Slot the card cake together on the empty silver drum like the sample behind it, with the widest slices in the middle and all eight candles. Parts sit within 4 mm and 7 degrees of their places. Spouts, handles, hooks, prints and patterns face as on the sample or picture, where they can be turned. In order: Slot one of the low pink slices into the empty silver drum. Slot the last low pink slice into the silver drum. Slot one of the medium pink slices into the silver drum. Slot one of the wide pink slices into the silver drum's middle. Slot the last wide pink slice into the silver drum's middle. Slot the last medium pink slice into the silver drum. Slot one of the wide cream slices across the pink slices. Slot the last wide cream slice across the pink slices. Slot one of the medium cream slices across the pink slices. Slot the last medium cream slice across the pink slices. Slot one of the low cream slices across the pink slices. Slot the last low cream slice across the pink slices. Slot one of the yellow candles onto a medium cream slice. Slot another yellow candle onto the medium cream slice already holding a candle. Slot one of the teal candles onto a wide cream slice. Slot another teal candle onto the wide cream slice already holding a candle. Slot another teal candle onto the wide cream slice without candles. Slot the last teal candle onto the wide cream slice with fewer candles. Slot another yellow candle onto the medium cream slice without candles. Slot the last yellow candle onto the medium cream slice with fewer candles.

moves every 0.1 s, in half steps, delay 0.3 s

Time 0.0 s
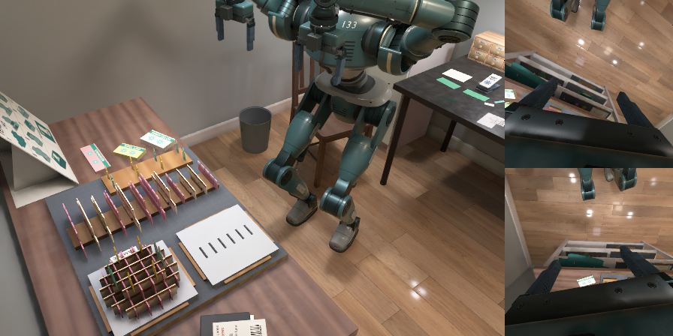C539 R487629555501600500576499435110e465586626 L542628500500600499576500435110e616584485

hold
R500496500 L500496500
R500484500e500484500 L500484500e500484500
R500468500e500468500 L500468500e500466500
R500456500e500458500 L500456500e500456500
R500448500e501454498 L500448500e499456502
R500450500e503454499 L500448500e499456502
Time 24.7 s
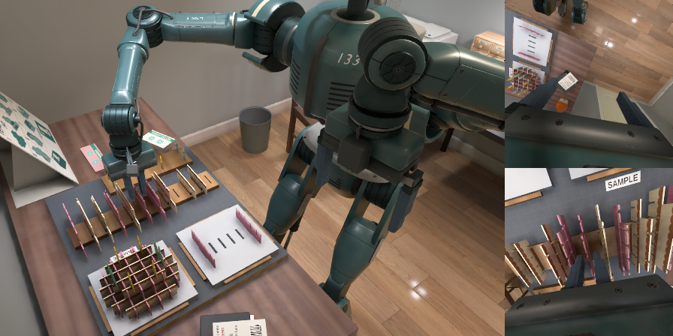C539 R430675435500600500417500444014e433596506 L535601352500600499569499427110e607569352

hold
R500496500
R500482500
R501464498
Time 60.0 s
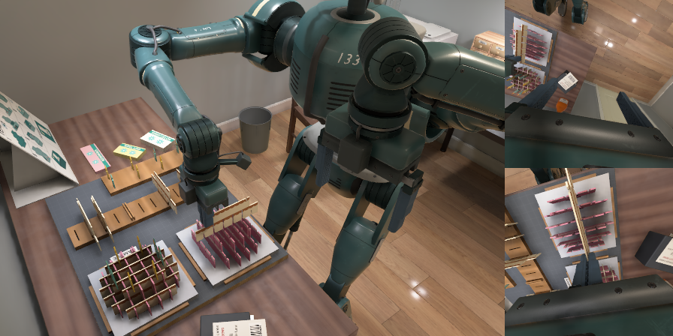C539 R477661398501600500557500418002e444593465 L535600352500600499569499427110e607569352

R500510500
R500510500
R500512500
R500512500
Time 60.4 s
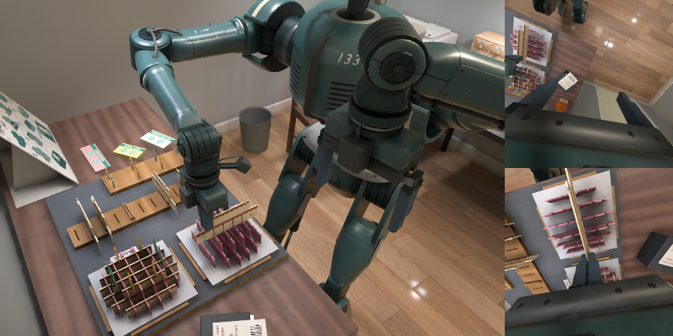C539 R476664398500600500556500417002e444594465 L535600352500600499569499427110e607569352

R500512500
R500512500
R500510500
R500510500
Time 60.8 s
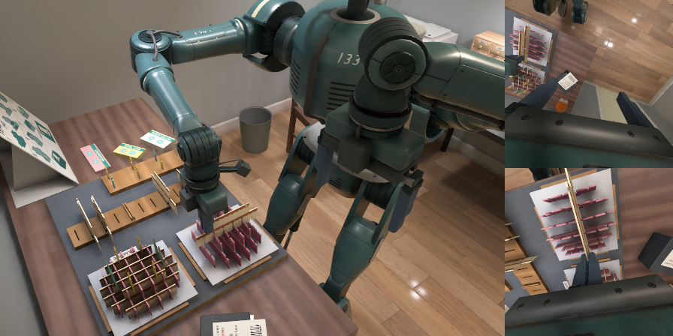C539 R476666398501600500556500417002e444596464 L535600352500600499569499427110e607569352

R500512500
R500512500
R500512500
R500512500
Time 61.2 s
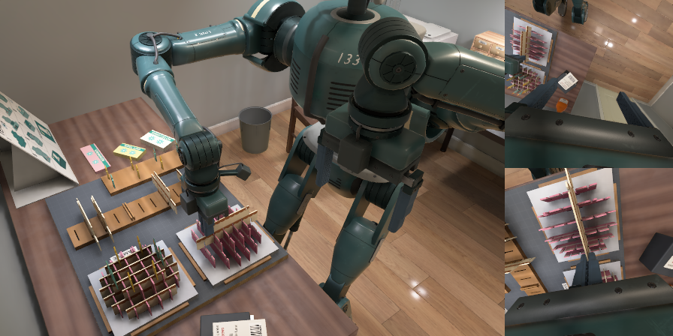C539 R476668398501600500557500418002e444597464 L535600352500600499569499427110e607569352

R500512500
R500512500
R500512500499500502500
R500510500
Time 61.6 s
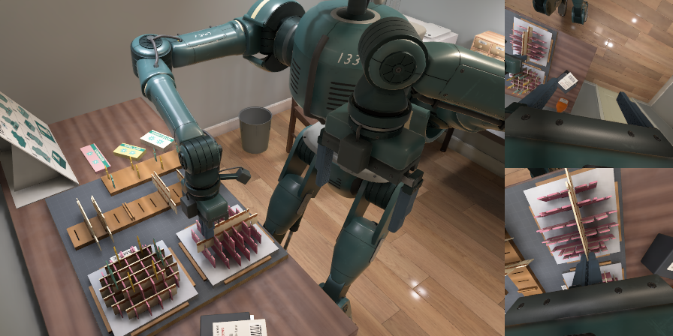C539 R476671398501600500557500418002e444598464 L535600352500600499569499427110e607569352

R500510500
R500512500
R500512500
R500512500499500502500
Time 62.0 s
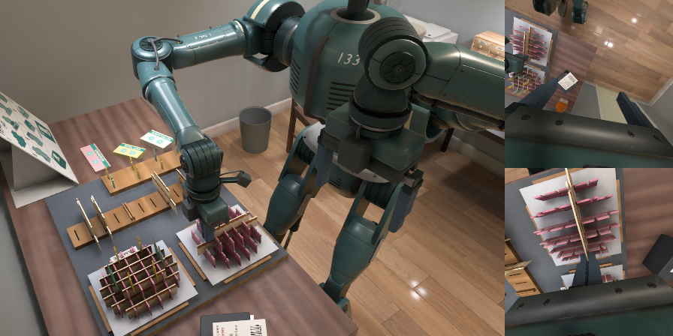C539 R476673398500600500557500418002e445599464 L535600352500600499569499427110e607569352

R498512499
R498512499
R498512499
R500512500
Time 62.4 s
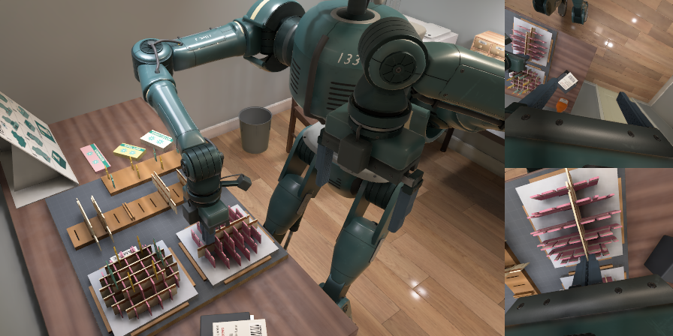C539 R477675398500600500557500418002e445600464 L535600352500600499569499427110e607569352

R500508500498500503500
hold
R500508500498500503500
R500508500497500505500
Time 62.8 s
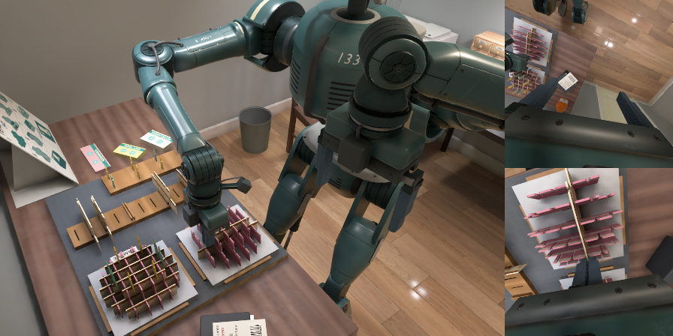C539 R476677398500600500557500418002e445601463 L535600352500600499569499427110e607569352

hold
hold
R500508500
R500500500
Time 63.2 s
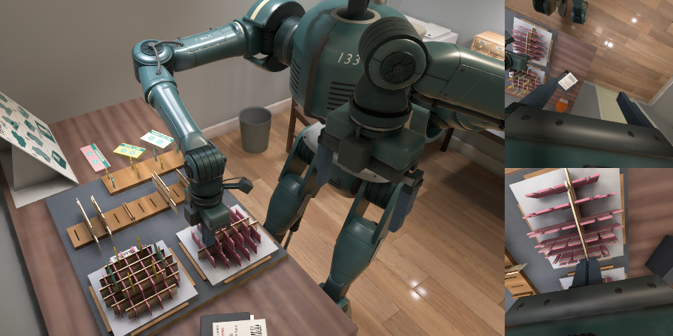C539 R476677398497600498557500418002e445601463 L535600352500600499569499427110e607569352

hold
hold
hold
R500502500500500500516
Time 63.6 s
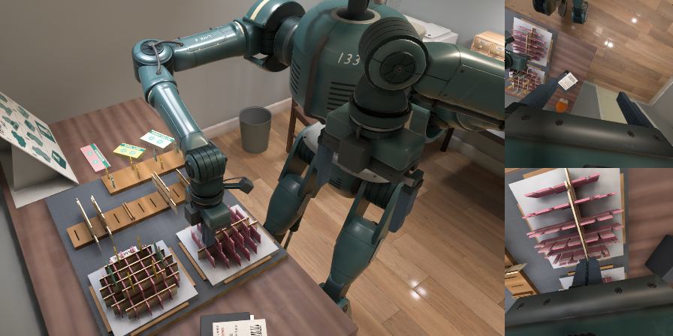C539 R476677398497600498557500418002e445601463 L535601352500600499569499427110e607569352

hold
hold
hold
hold
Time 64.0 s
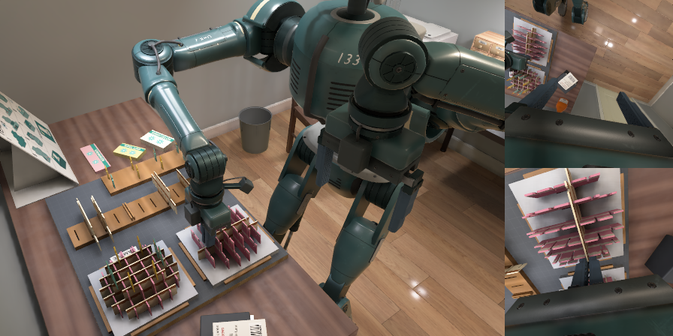C539 R476677398497600498557500418008e445601463 L535600352500600499569499427110e607569352

R498488499
R498472499
R500450500500502500500
R499432502
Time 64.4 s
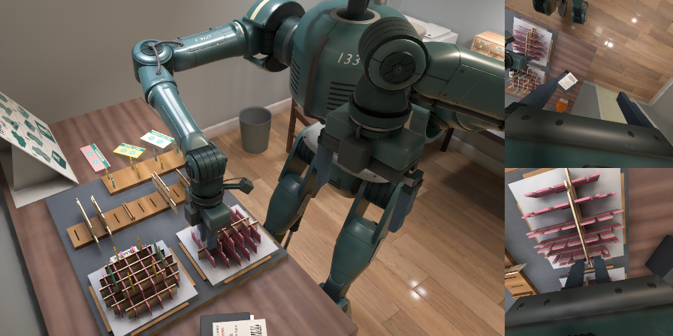C539 R476677398497600498557500418018e445601463 L535600352500600499569499427110e607569352

R491422503500512500500
R480426509500526500500
R464444515499534497500
R446470520499534497500
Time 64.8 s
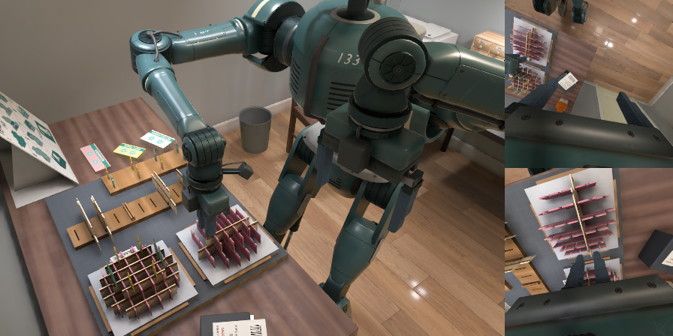C539 R476665398497600498555500417018e444596465 L535600352500600499569499427110e607569352

R431490525501534498500
R425500527500536500500
R422502528500538500500
R422504528501538498500
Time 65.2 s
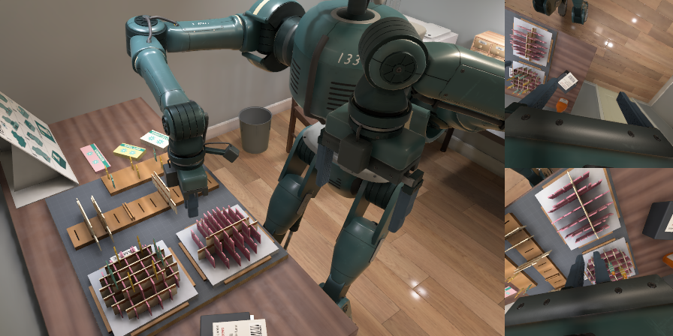C539 R467654401497600498533499406018e441590471 L535600352500600499569499427110e607569352

R421504530501538498500
R421504530500540500500
R422502528500540500500e491496535
R422502528500538500500
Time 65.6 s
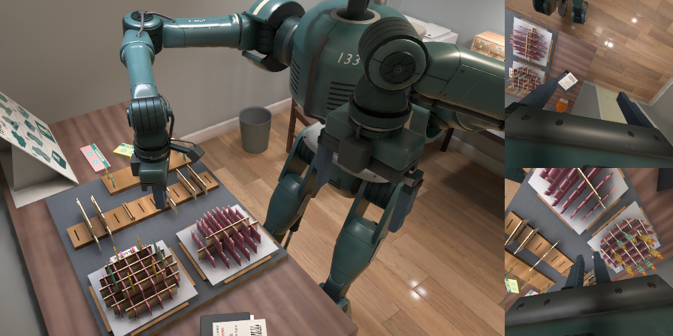C539 R450655407498600499505499400018e437591480 L535600352500600499569499427110e607569352

R422502528498538499500
R424504529498538499500
R422504528500538500500
R422502528501538498500
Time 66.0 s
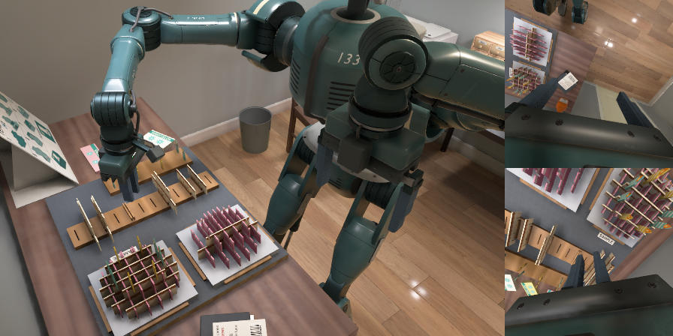C539 R433655414498600500476499403018e435591488 L535600352500600499569499427110e607569352

R422502528501538498500
R422502528500538500500
R425508527500536500500
R430512526500536500500
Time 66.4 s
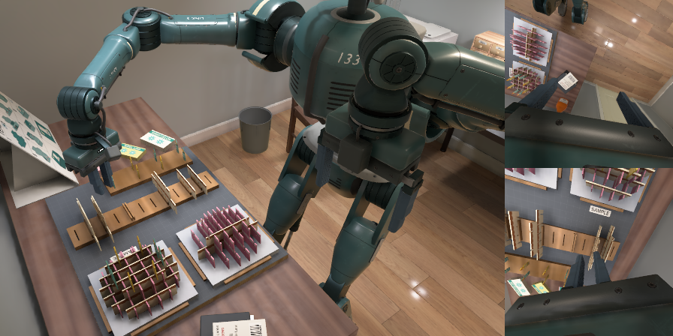C539 R415656420500600500449500414018e434593492 L535601352500600499569499427110e607569352

R444532521500536500500
R461554513500536500500
R478568507500528500500
R491566503
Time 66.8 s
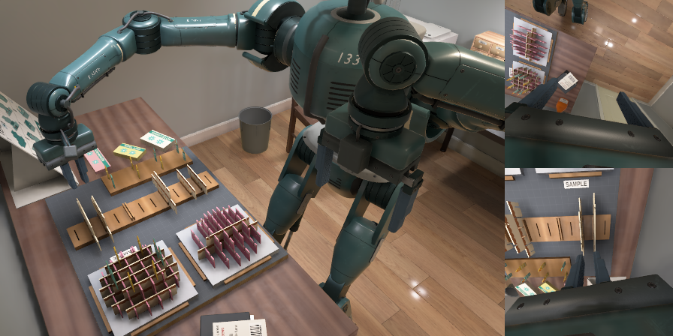C539 R400658426500600500427500431018e434595492 L535600352500600499569499427110e607569352

R497554501
R499540497
R501526498500500500500
hold
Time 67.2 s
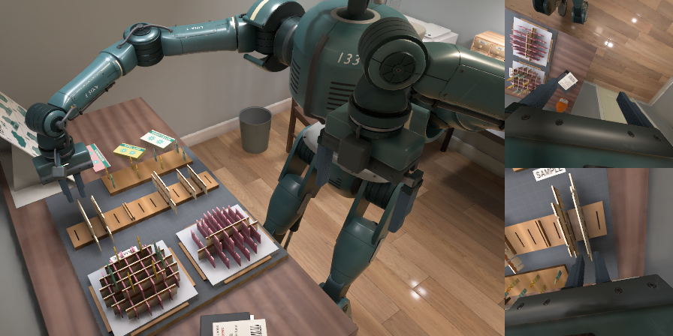C539 R395672427500600500417500444018e434601490 L535600352500600499569499427110e607569352

hold
hold
hold
R500500500500500500482
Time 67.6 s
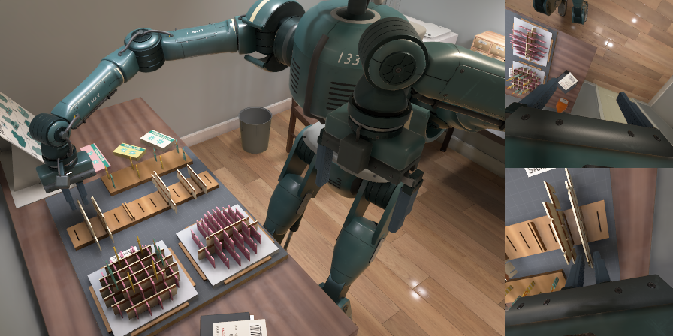C539 R396677427500600500417500444018e435604489 L535600352500600499569499427110e607569352

hold
hold
hold
hold
R500490500
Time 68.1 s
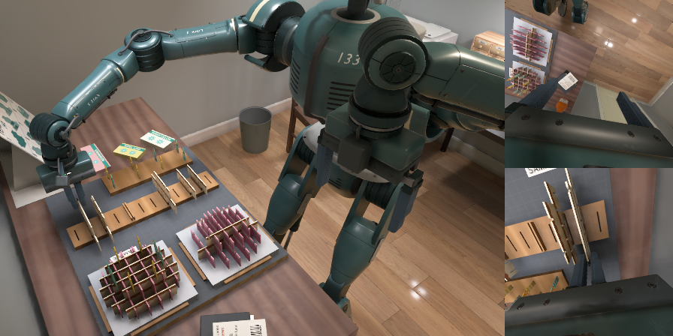C539 R396677427500600500417500444004e435604489 L535600352500600499569499427110e607569352

R500474500
R503454499500498500500
R506436499500492500500
R515428495500482500500e500456512
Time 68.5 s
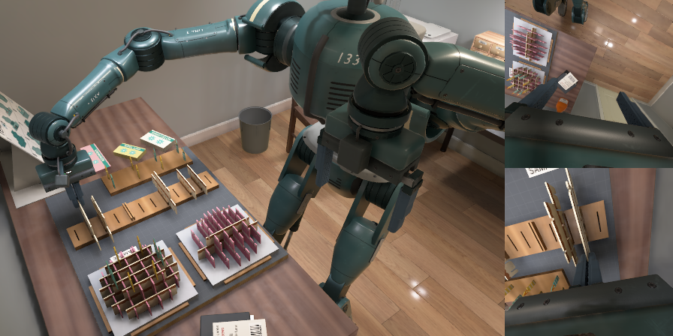C539 R396675427500600500417500444002e435604489 L535601352500600499569499427110e607569352

R527430491500470500500e500456514
R544442488500464500500e498470513
R557456482500462500500
R565474481500462500500
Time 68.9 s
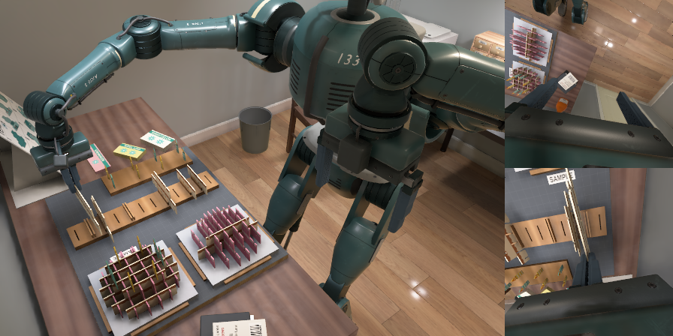C539 R398662426500600500423500436002e434597491 L535601352500600499569499427110e607569352

R569484478501462498500
R572494478501460498500
R573500476500460500500
R573502476500462500500
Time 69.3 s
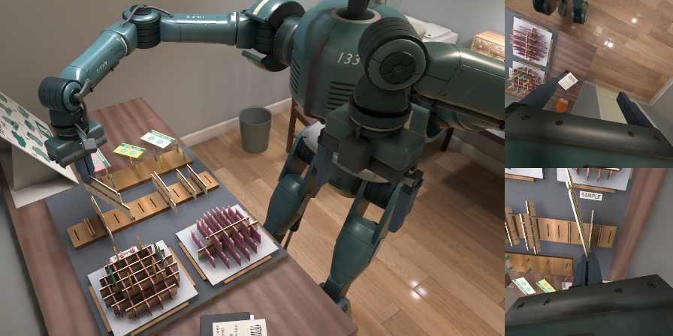C539 R410653423500600500444500417002e434592494 L535601352500600499569499427110e607569352

R573504476501462498500
R572504478499462497500
R572504478498462499500
R572504478500462500500
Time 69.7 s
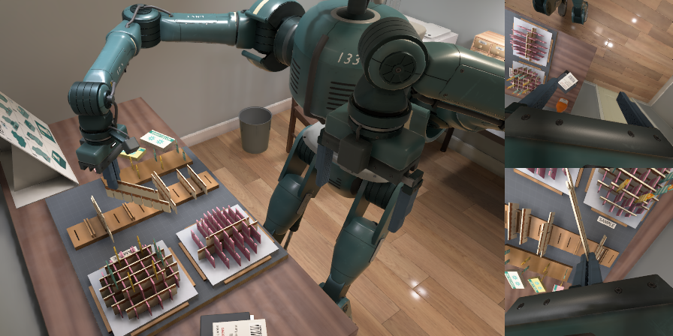C539 R426653417500600500471500404002e434591492 L535600352500600499569499427110e607569352

R575504477500462500500e508490469
R575504477500462500500e509492468
R572502478500462500500
R572504478501460498500
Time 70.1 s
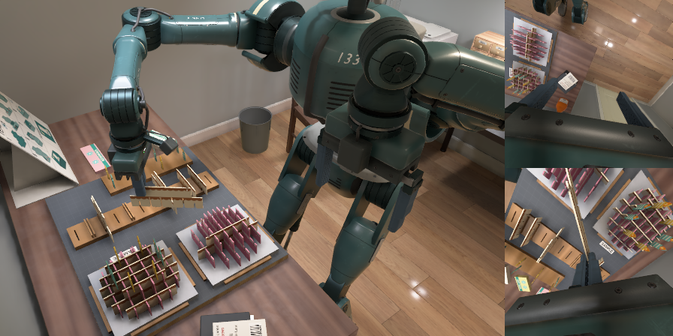C539 R442654413500600500500500400002e435591488 L535600352500600499569499427110e607569352

R570506477501460498500
R571510475500462500500
R572514478498462499500
R557520482498468499500
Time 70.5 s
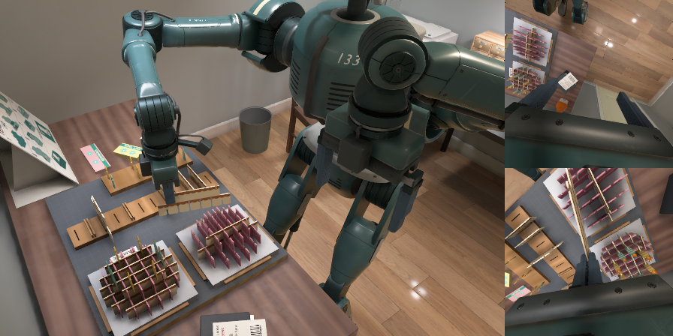C539 R458655408500600501529501404002e437590480 L535600352500600499569499427110e607569352

R535526490500476500500
R515522495500488500500
R506510499500496500500
hold
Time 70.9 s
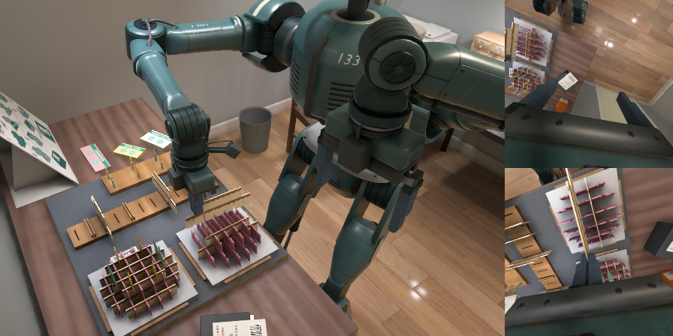C539 R472658403500600500553500415002e441592472 L535600352500600499569499427110e607569352

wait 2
R498500499
R497504498499498497500
R498508499
R500510500
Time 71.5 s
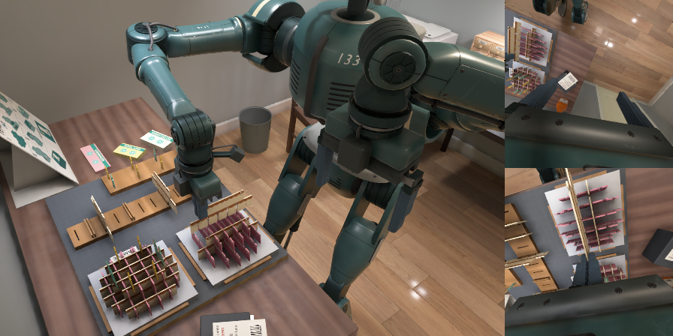C539 R473660403500600500556500417002e441594470 L535600352500600499569499427110e607569352

R500510500
R500510500
R500512500
R500512500
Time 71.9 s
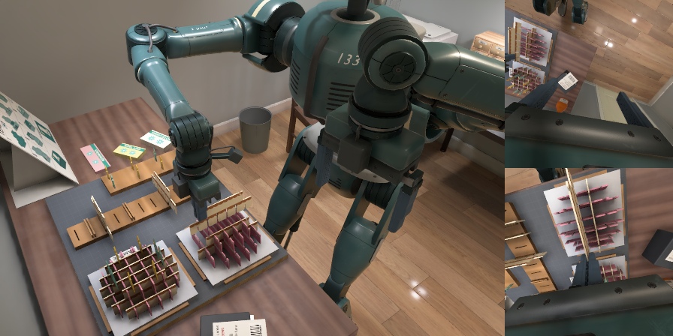C539 R473662403502600500557499418002e441595470 L535600352500600499569499427110e607569352

R500512500
R498512499
R498512499
R500512500
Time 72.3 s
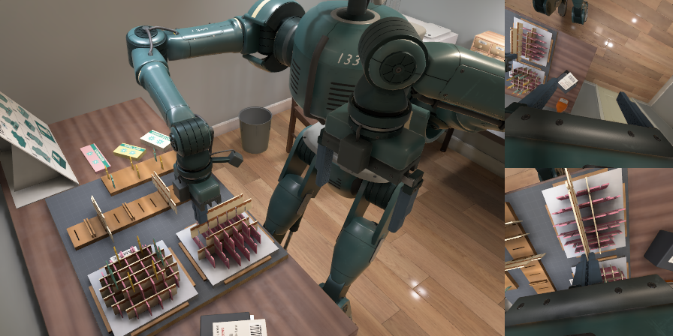C539 R473664403502600500557499418002e441596470 L535600352500600499569499427110e607569352

R500512500
R500512500
R500512500
R500512500
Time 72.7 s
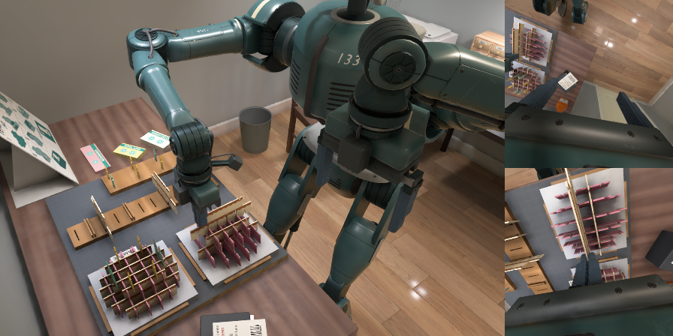C539 R473666403502600500557499418002e441597470 L535600352500600499569499427110e607569352

R500512500
R500512500499500502500
R500512500
R500512500
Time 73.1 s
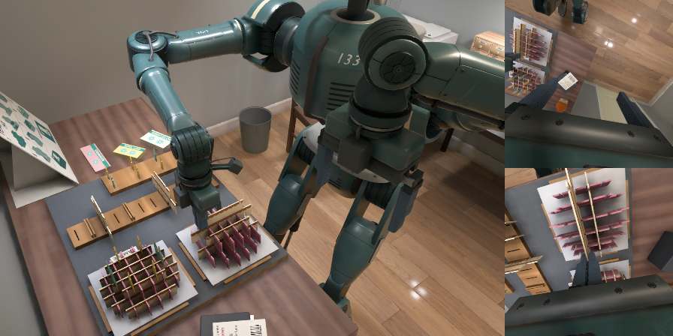C539 R473668403502600500557499418002e441598470 L535600352500600499569499427110e607569352

R500512500499500502500
R500512500
R500512500
R498512499
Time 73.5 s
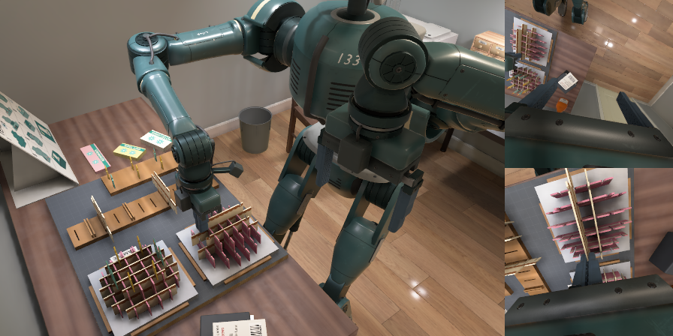C539 R473671403501600500557499418002e441599470 L535600352500600499569499427110e607569352

R498514499499500502500
R500514500
R500512500
R500512500
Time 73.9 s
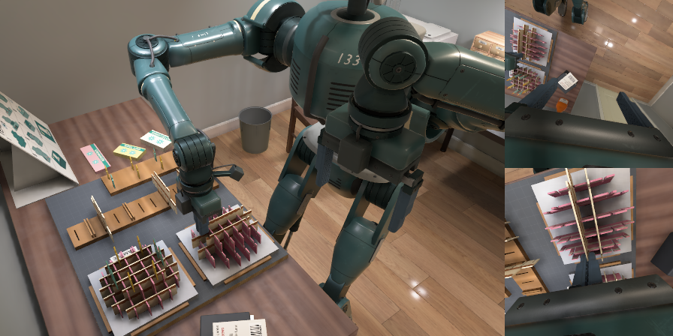C539 R473673403501600500557500418002e442600469 L535600352500600499569499427110e607569352

R498512499
R498512499499500502500
hold
R500506500498500503500
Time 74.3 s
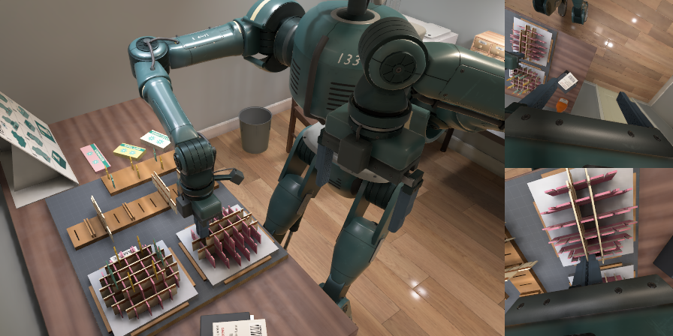C539 R473676403500600500557500418002e442602469 L535600352500600499569499427110e607569352

R498506499497500505500
hold
R498504499498500503500
hold
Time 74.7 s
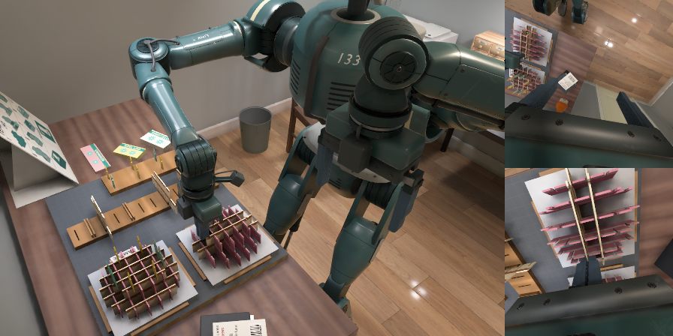C539 R473677403499600499557500418002e442602469 L535600352500600499569499427110e607569352

hold
R500500500500500500500
hold
hold
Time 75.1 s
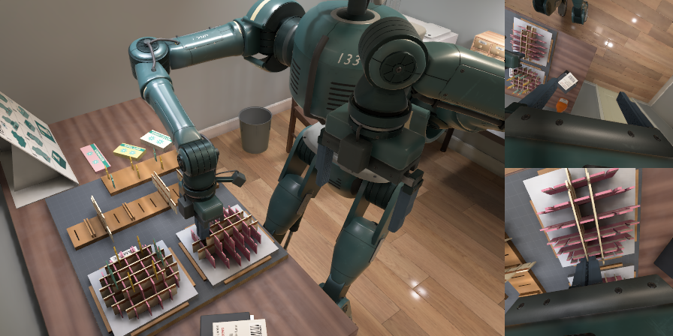C539 R473677403498600498557500418002e442602469 L535600352500600499569499427110e607569352

hold
R500500500500500500516
hold
hold
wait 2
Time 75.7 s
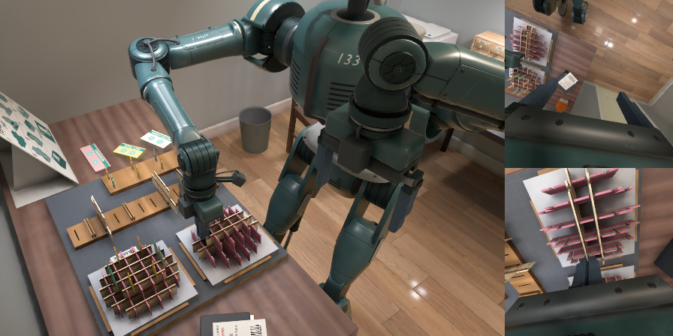C539 R473677403498600498557500418007e442602469 L535600352500600499569499427110e607569352

R498486499499500502500
R498470499
R497448501
R498434503
